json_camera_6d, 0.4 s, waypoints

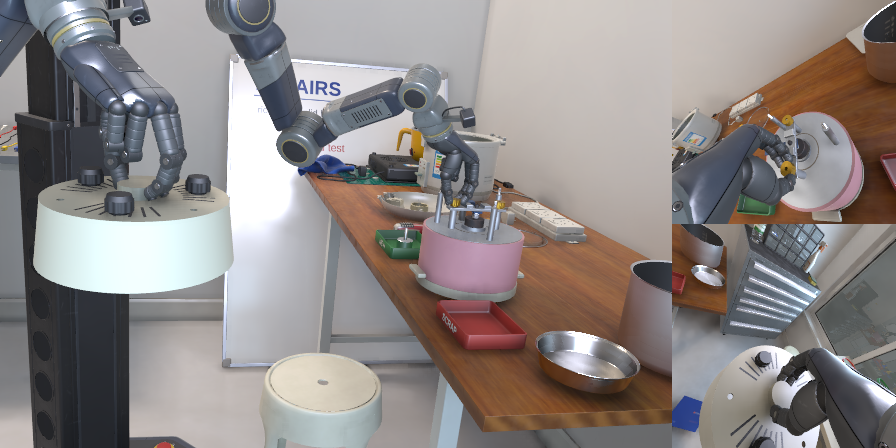R -201 -44 644, -9 96 28, 89 20 -41, 32, tips 14 23 124, 23 70 125, 6 71 125, -10 43 56, -22 42 51. L 234 -51 1234, -9 96 28, -83 8 -55, 14, tips 15 -33 124, 24 -62 125, 6 -63 125, -10 -43 56, -22 -41 51. Base. Camera 460, 9 -96 -28
{"right": {"position": [-0.201, -0.044, 0.644], "rotation": [0.451, -0.211, 0.867, 0.888, 0.204, -0.412], "gripper": 0.032, "thumb": [0.014, 0.023, 0.124], "index": [0.023, 0.070, 0.125], "middle": [0.006, 0.071, 0.125], "ring": [-0.010, 0.043, 0.056], "little": [-0.022, 0.042, 0.051]}, "left": {"position": [0.234, -0.051, 1.234], "rotation": [0.552, 0.281, -0.785, -0.829, 0.083, -0.554], "gripper": 0.014, "thumb": [0.015, -0.033, 0.124], "index": [0.024, -0.062, 0.125], "middle": [0.006, -0.063, 0.125], "ring": [-0.010, -0.043, 0.056], "little": [-0.022, -0.041, 0.051]}, "base": [0.000, 0.000, 0.000]}

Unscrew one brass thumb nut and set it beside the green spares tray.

{"right": {"position": [-0.201, -0.045, 0.645], "rotation": [0.451, -0.211, 0.867, 0.888, 0.204, -0.412], "gripper": 0.017, "thumb": [0.017, 0.050, 0.116], "index": [0.022, 0.056, 0.121], "middle": [0.006, 0.058, 0.120], "ring": [-0.010, 0.043, 0.056], "little": [-0.021, 0.041, 0.052]}, "left": {"position": [0.234, -0.051, 1.235], "rotation": [0.732, 0.253, -0.632, -0.675, 0.150, -0.722], "gripper": 0.001, "thumb": [0.016, -0.044, 0.120], "index": [0.022, -0.055, 0.123], "middle": [0.006, -0.056, 0.123], "ring": [-0.010, -0.043, 0.056], "little": [-0.021, -0.041, 0.052]}, "base": [0.000, 0.000, -0.001]}
